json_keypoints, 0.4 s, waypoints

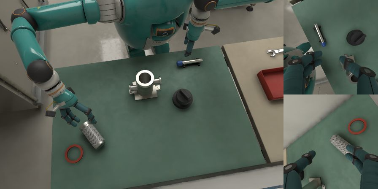R 422 -497 150, 59 17 -79, -44 -75 -49, 76, tips 0 -47 146, 12 46 147, -12 46 147. L 327 -2 209, -1 0 -100, 78 -62 0, 43, tips 0 31 145, 12 -29 147, -12 -29 147. Base. Camera 681 -364 833, -36 15 -92, 41 91 -1
{"right": {"points": [351.1, -517.3, 244.7, 443.5, -460.8, 174.1, 401.1, -532.9, 126.4], "thumb": [0.0, -47.3, 145.6], "index": [11.5, 46.3, 146.7], "middle": [-11.5, 45.9, 146.8]}, "left": {"points": [327.7, -1.3, 329.5, 351.2, -21.2, 209.3, 302.2, 17.8, 209.6], "thumb": [0.0, 30.8, 145.3], "index": [11.5, -29.0, 146.6], "middle": [-11.5, -29.0, 146.6]}, "base": [0.0, 0.0, 0.000]}

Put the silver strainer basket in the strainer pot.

{"right": {"points": [302.8, -541.1, 196.1, 395.4, -470.8, 139.3, 387.9, -558.8, 100.3], "thumb": [0.0, -47.5, 145.5], "index": [11.5, 45.9, 146.6], "middle": [-11.5, 46.0, 146.7]}, "left": {"points": [327.7, -1.6, 329.7, 351.5, -21.6, 209.6, 301.9, 17.8, 209.9], "thumb": [0.0, 30.7, 145.4], "index": [11.5, -29.4, 146.6], "middle": [-11.5, -29.4, 146.6]}, "base": [-0.1, 0.0, 0.000]}
